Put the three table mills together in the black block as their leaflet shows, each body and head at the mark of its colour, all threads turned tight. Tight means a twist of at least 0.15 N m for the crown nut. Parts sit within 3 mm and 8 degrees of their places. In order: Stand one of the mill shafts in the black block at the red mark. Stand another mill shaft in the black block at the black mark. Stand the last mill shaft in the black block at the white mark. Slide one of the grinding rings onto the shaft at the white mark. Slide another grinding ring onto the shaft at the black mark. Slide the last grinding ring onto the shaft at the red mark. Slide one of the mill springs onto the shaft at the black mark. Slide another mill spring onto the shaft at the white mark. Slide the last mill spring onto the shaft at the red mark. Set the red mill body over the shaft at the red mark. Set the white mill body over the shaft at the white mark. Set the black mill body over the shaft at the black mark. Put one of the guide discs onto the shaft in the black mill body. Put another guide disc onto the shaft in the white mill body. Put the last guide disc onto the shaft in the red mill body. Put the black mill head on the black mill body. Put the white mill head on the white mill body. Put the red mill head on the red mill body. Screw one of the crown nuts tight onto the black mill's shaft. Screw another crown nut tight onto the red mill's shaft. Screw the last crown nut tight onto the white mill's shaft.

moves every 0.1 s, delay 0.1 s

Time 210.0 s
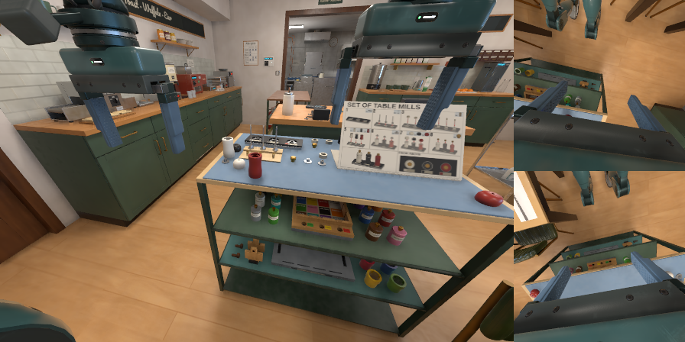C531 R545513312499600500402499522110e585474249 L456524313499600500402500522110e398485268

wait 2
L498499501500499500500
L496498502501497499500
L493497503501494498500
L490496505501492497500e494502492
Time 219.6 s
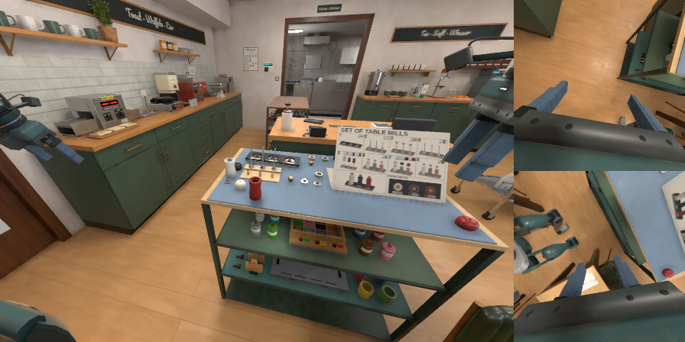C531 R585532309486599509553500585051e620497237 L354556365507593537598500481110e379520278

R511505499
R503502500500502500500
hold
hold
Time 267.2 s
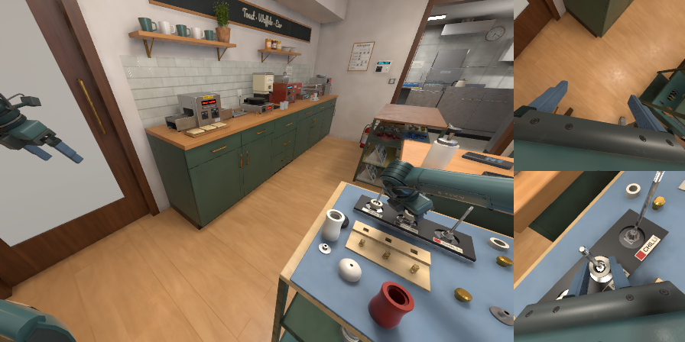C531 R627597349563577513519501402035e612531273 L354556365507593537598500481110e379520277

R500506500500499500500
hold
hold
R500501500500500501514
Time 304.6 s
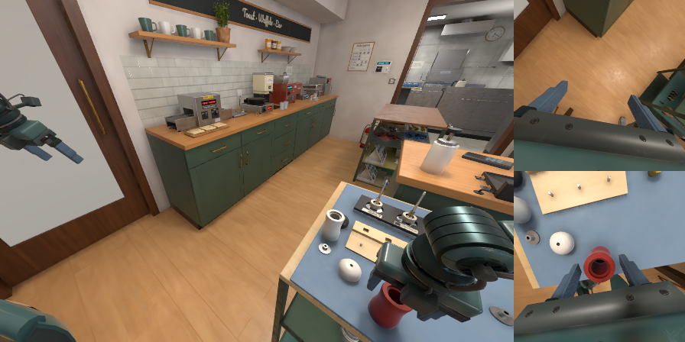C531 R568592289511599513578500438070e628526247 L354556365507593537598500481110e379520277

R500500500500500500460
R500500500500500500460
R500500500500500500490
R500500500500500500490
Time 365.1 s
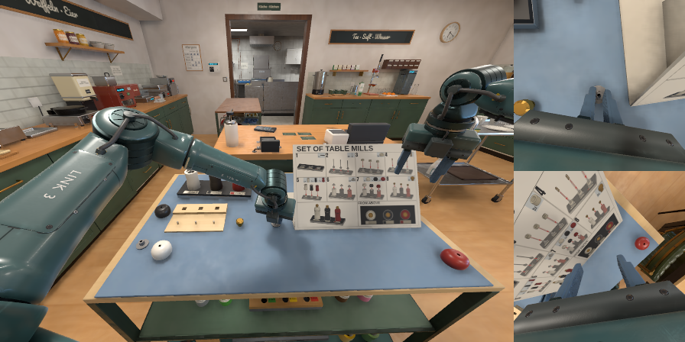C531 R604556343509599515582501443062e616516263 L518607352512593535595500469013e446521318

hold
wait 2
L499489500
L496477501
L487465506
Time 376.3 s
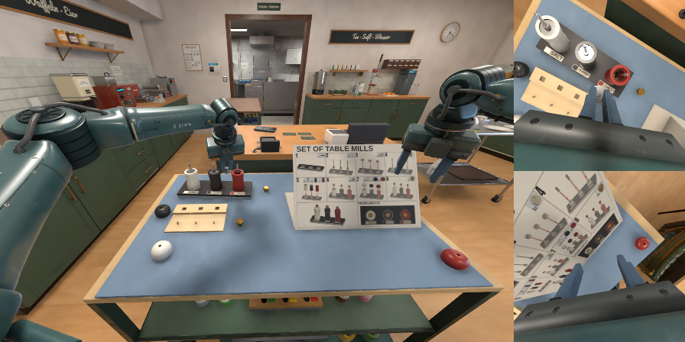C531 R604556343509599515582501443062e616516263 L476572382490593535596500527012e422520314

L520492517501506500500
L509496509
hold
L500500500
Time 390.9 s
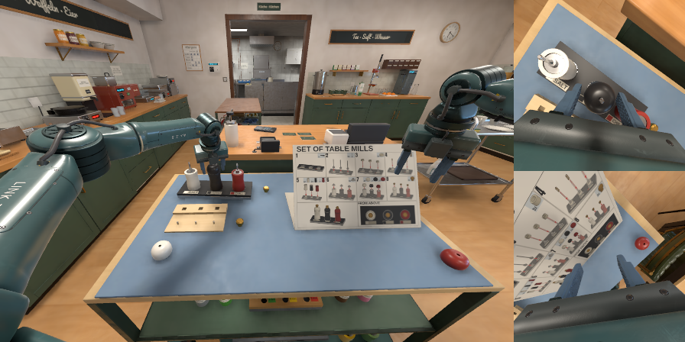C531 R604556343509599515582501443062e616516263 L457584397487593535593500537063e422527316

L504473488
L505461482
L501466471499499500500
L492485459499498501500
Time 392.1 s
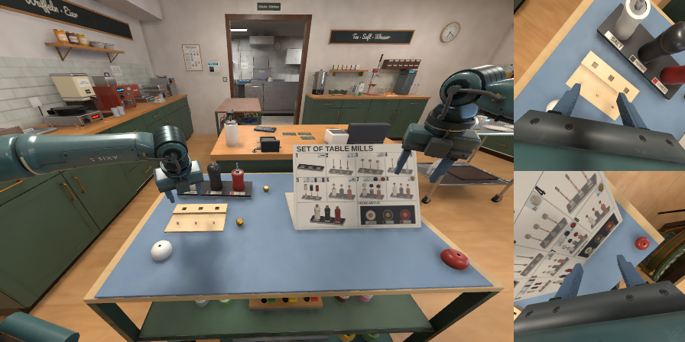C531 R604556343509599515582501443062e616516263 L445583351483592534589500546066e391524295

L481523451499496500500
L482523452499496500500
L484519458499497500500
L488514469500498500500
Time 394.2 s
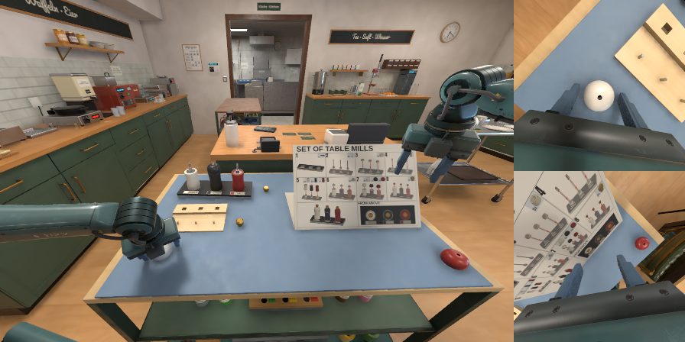C531 R604556343509599515582501443062e616516263 L433608325480593532585500552065e377537279

L500500500500500500460
L500500500500500500460
L500500500500500500490
L500500500500500500490
L500500500500500500490
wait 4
L500490501
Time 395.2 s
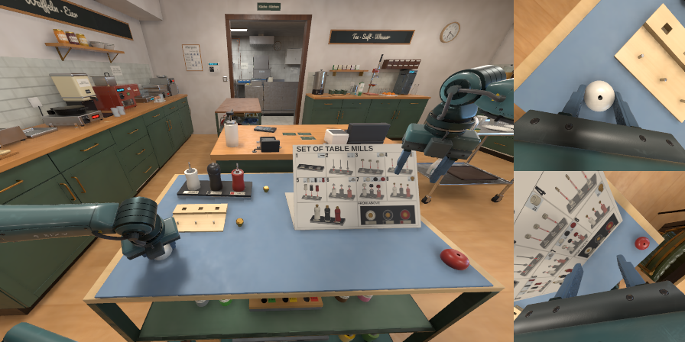C531 R604556343509599515582501443062e616516263 L433608325480593532585500552048e377537279

L501480505
L502471517
L503466530
L504466539e512483518
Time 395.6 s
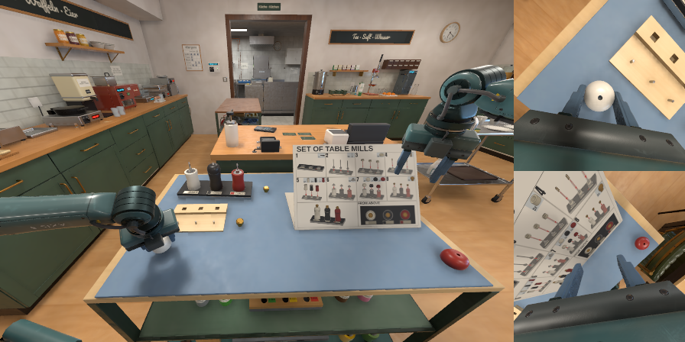C531 R604556344509599515582501443062e616516264 L433601328480593532585500552048e378535279

L504470544e515481521
L504473547
L505476548
L505477549
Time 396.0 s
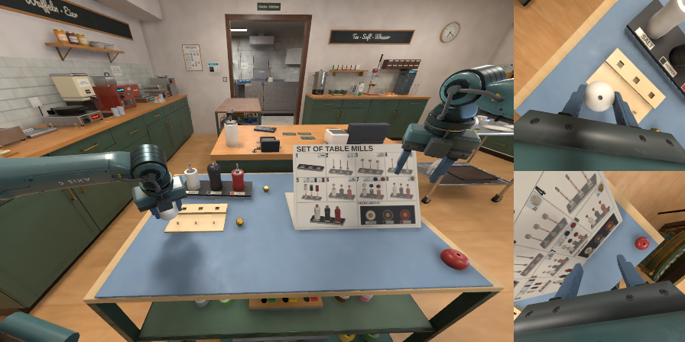C531 R604556343509599515582501443062e616516263 L435587346480593531585501552048e384528288

L505478549
L504479549501500499500e525487522
L504480549
L504480549
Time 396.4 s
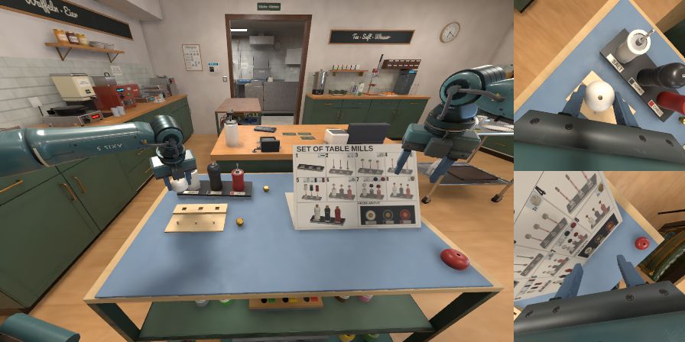C531 R604556343509599515582501443062e616516263 L437578367480593531585500552048e394523298

L505481547
L504485537
L502490525
L500495513
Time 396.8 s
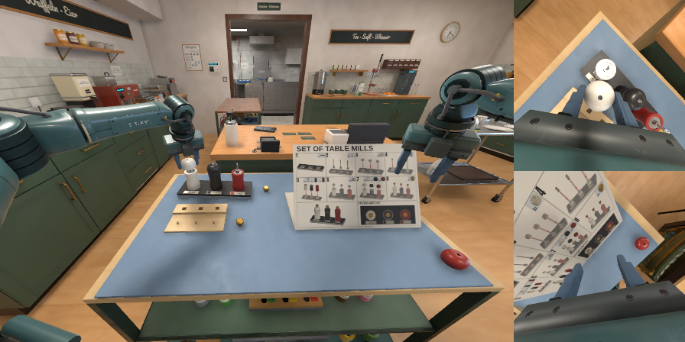C531 R604556343509599515582501443062e616516263 L439570386481593531585500552048e407520307

hold
hold
hold
L494501508500500501500
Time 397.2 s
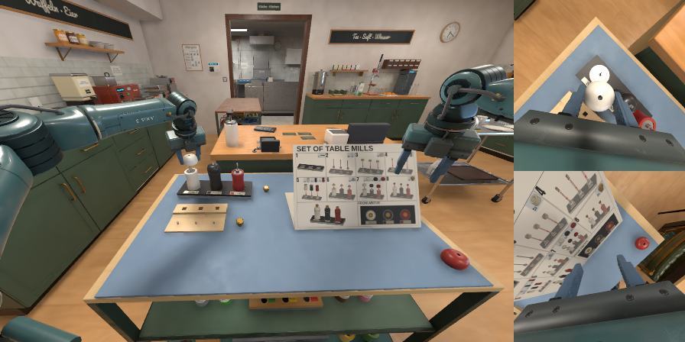C531 R604556343509599515582501443062e616516263 L439569389481593532585500552048e409520308

L489503517
L487504520501500501500
L488504519501500501500
L492506512
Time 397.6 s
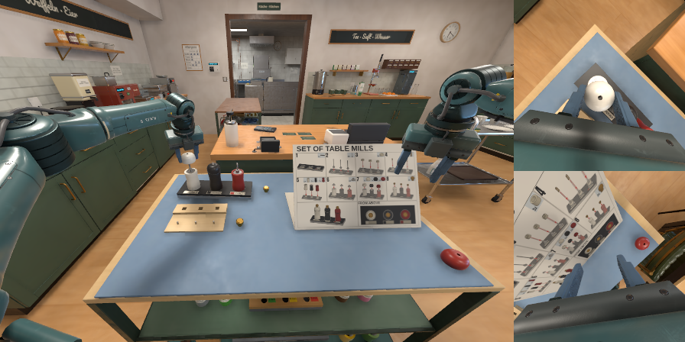C531 R604556343509599515582501443062e616516263 L435570396479592532585501552048e412521310

L497510504
L500510500
L500508500
L500507500
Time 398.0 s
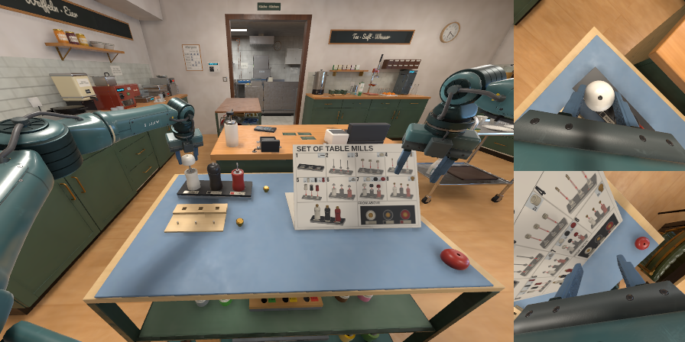C531 R604556343509599515582501443062e616516263 L434574398479592532585501552048e414523311

L500506500
L500504500
hold
hold
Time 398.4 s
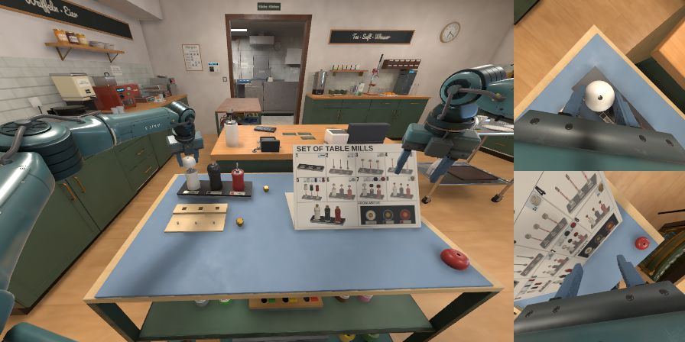C531 R604556343509599515582501443062e616516263 L434576398479592532585501552048e414524312

hold
L500507500
L500514500
L500516500
L499518499
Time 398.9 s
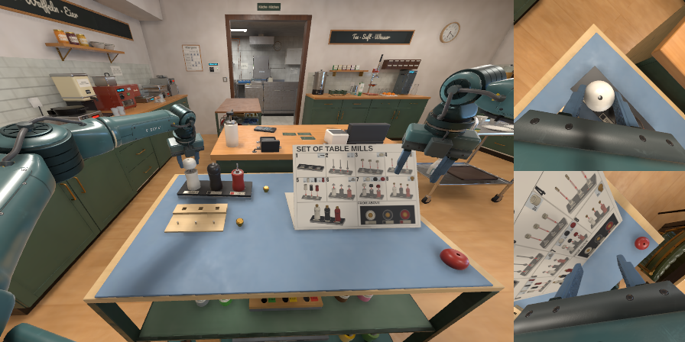C531 R604556344509599515582501443062e616516264 L434578398479592533585500552048e413525312

L499515501
hold
hold
hold
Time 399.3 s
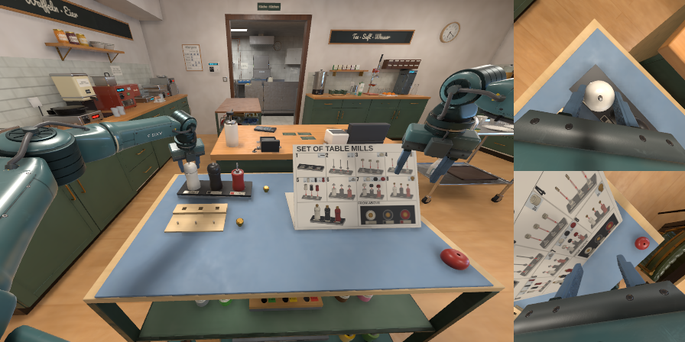C531 R604556344509599515582501443062e616516264 L434582398479592532585501552048e413527312

L500500500500500500515
hold
hold
hold
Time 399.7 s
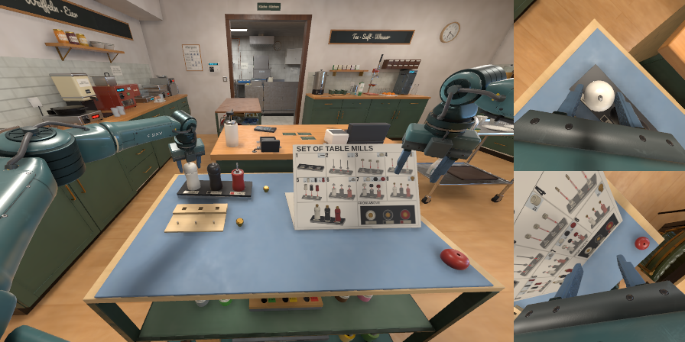C531 R604556344509599515582501443062e616516263 L434582398479592532585501552061e413527312

L500498500
L502491497501502501500
L505481493501505501500
L509468489503509501500e488482490
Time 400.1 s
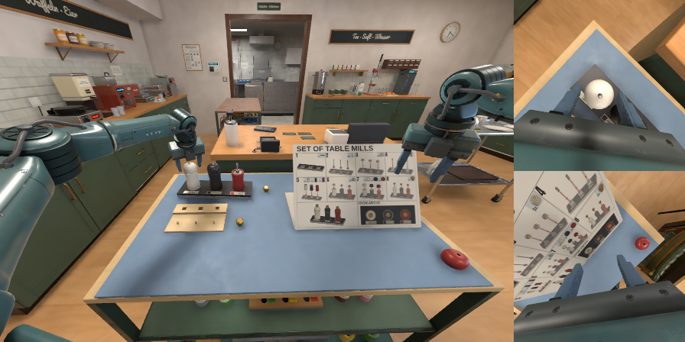C531 R604556343509599515582501443062e616516263 L434580397479592534586501551063e413526311

L515460485504513502500
L525469478505516502500
L535486474505517502500
L542502473505516502500
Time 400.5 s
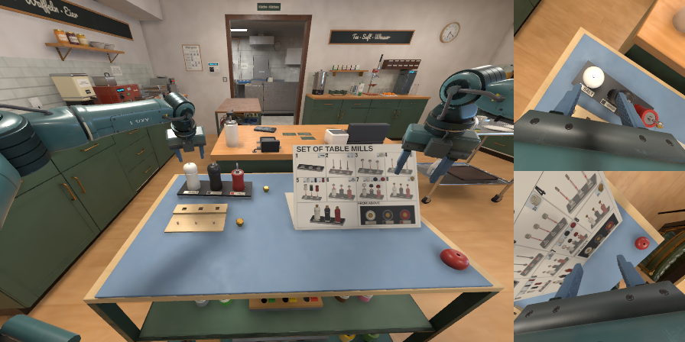C531 R604556344509599515582501443062e616516264 L443567389484589543595501532063e406519307

L545510473505515501503
L546514472505515500500
L546514472505515500500e502500501
L547514472505515500500e507498504
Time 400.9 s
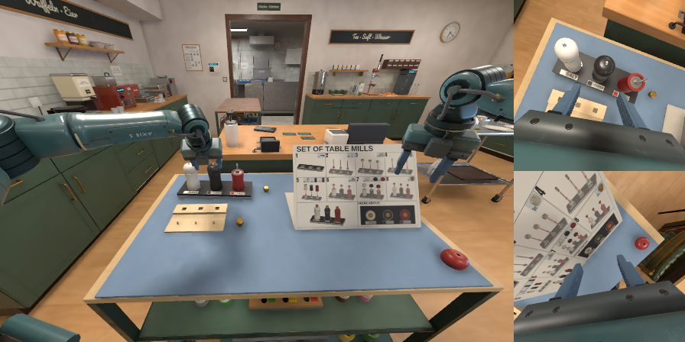C531 R605556343509599514582501443062e616516263 L462571378494585552599501510066e404520305

L547513472505515500500
L546514471504515499500
L546514472505515499503
L547514472505515499500
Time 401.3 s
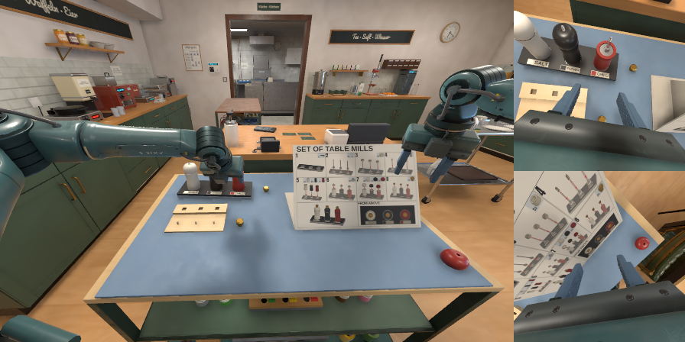C531 R604556344509599515582501443062e616516263 L481576365507581558599500488067e407520307

L547513471505515499500e520501511
L546513472504515498500e522502511
L543512473504514498500e523505511
L534510478503512498500e519504508
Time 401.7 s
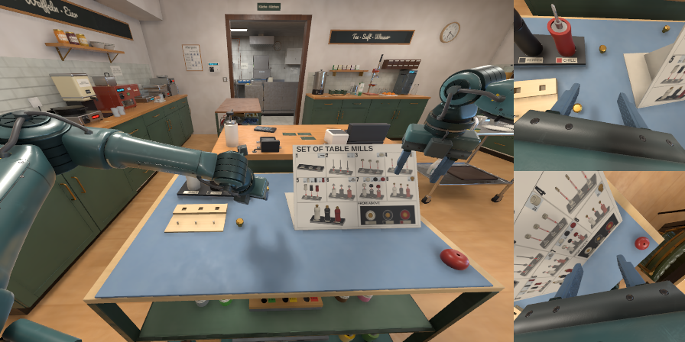C531 R604556343509599515582501443062e616516263 L501582353521576561594500467069e416521312

L524507485503508499500e514503506
L512503493502504499500
L505501497
hold
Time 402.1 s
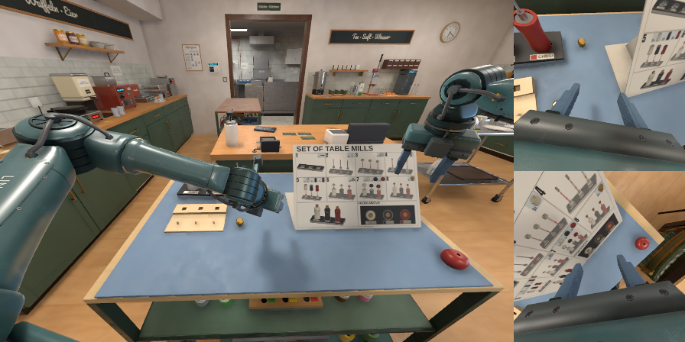C531 R604556343509599515582501443062e616516263 L510584348529574561591500458069e422522315

hold
B500500499
B500500492
B500500478
L500500500 B500500462
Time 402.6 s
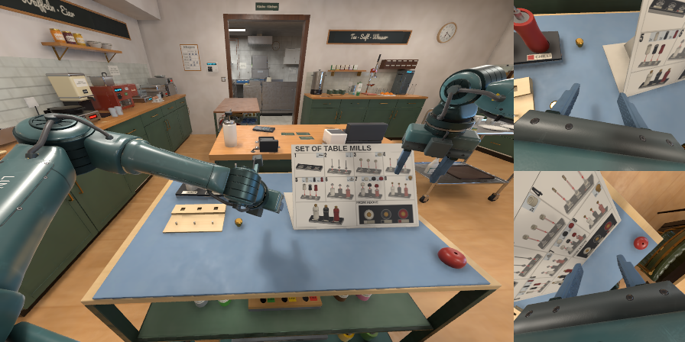C531 R604556343509599515582501443062e616516264 L510584348529574561591500458069e422522314

B500500448
B500500438
B500500431
B500500427
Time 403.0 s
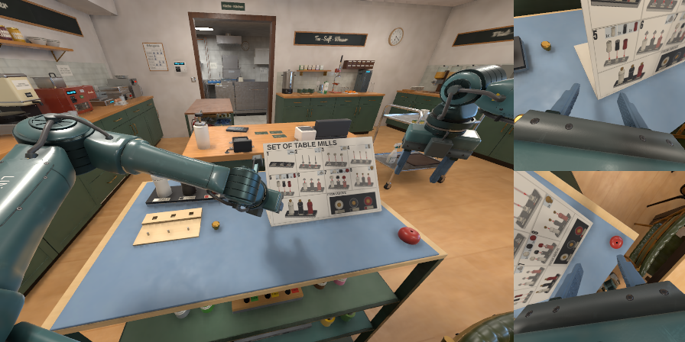C531 R605556343509599515582501443062e615516266 L510584348529574561591500458069e420523312

L500500500 B500500428
B501500433
B501500442
B500500453
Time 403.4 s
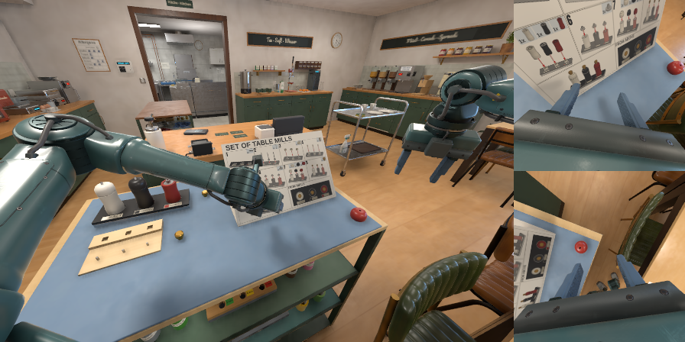C531 R604556344509599515582501443062e615516266 L510584348529574561591500458069e420523313

B500500467
B500500483
hold
hold
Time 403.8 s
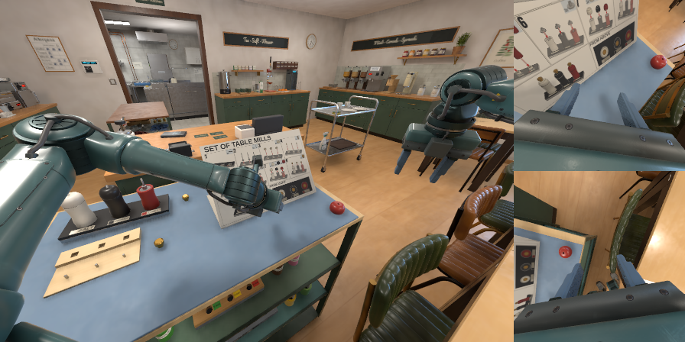C531 R604556344509599515582501443062e616516263 L510584348529574561591500458069e422523315

hold
hold
L502500501
L509502503
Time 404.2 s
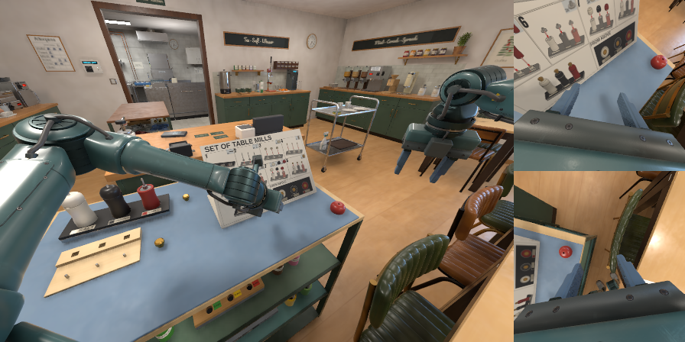C531 R604556343509599515582501443062e616516263 L510584348529574561591500458069e422523315

L520503506501501500500
L534505510502502499500
L545507513503503499500e540507510
L550509515503503499500e546507508
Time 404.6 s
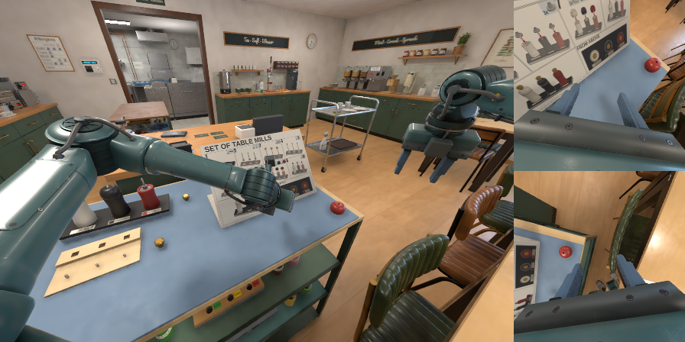C531 R604556343509599515582501443062e616516263 L521586351531572562590500456069e430524317

L552508516503503498500
L552508516503503498500
L552508515503503498500
L552508515503503498500e548513496
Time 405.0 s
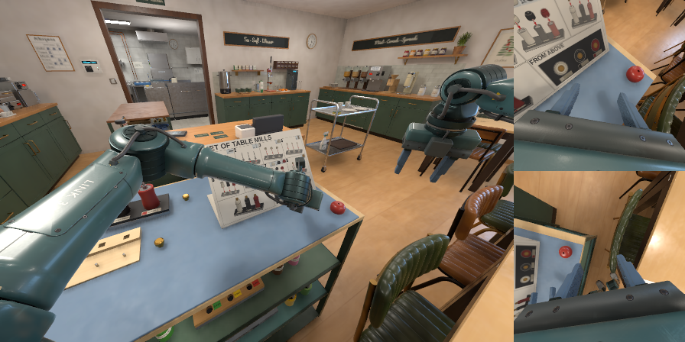C531 R604556343509599515582501443062e616516263 L543589358534569563588500452069e449529320

L553508516503503498500
L552508516503503498500
L549507514503502498500
L539506511502502498500
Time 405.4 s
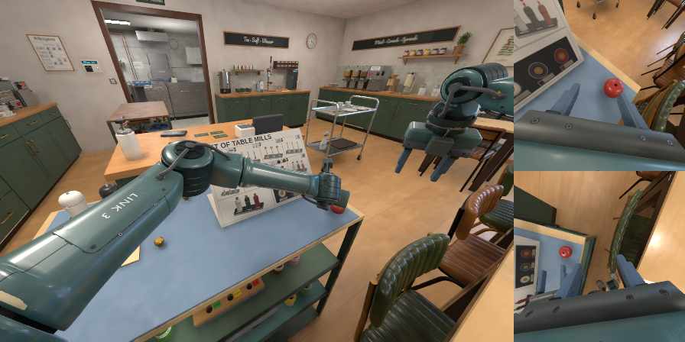C531 R604555343509599515582501443062e616516263 L565593364539566564586500449069e470535317

L527504508502502499500
L513501505
hold
hold
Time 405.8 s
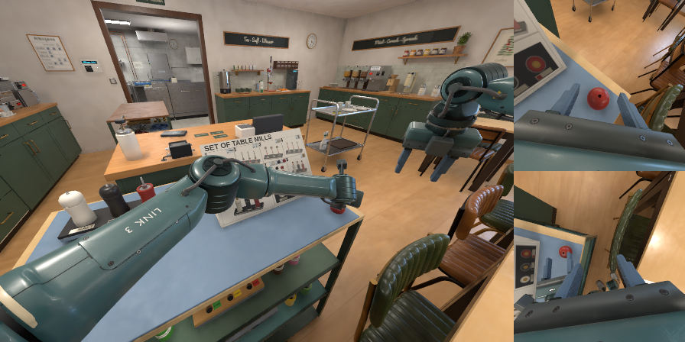C531 R604555343509599515582501443062e616516263 L575594367540565565585500447069e482540312

hold
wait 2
L504508503
L508516505
L508523504
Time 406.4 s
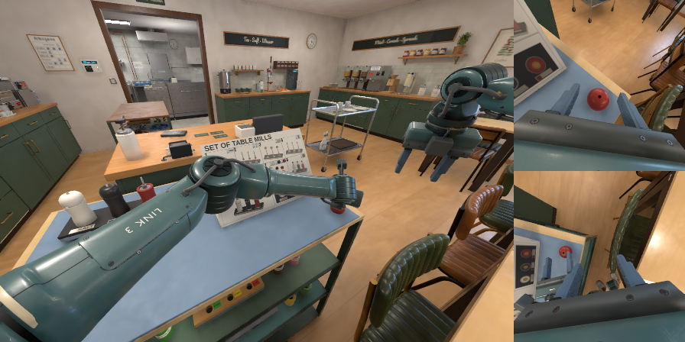C531 R604555344509599515582501443062e616516264 L575595367540564565585500447069e483541311

L505524502
L502521501
L500514501
L500507500
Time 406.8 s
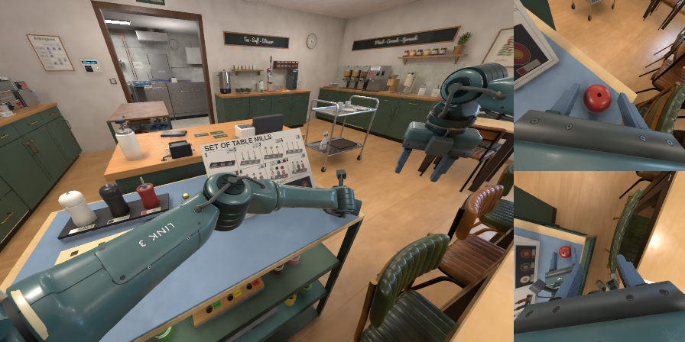C531 R604555343509599515582501443062e616516263 L577604368540565565585500447069e487548308

hold
hold
L500500500500500500460
L500500500500500500460
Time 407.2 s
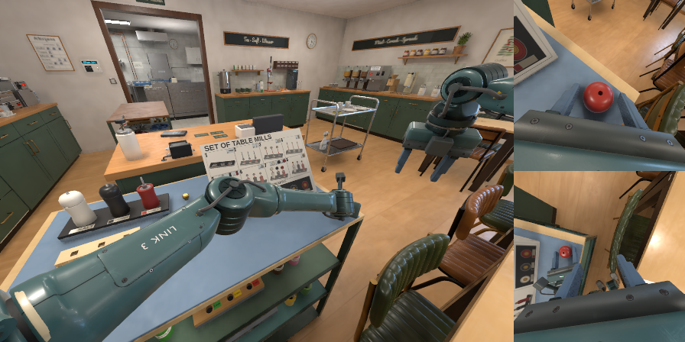C531 R604555343509599515582501443062e616516263 L577606368540564565585500447069e487549308

L500500500500500500460
L500500500500500500460
L500500500500500500460
L500500500500500500490
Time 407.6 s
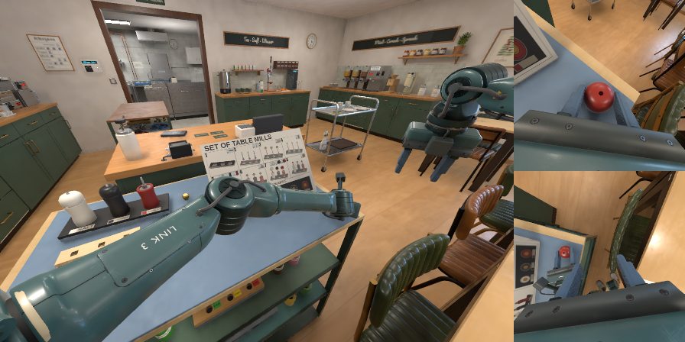C531 R604555343509599515582501443062e616516263 L577606368540564565585500447050e487549308

L500500500500500500490
L500500500500500500490
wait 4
L497490499500499500500
L492479498500498500500
L477471495500495500500e476470515
Re501498499 L461470492499492500500e464467519
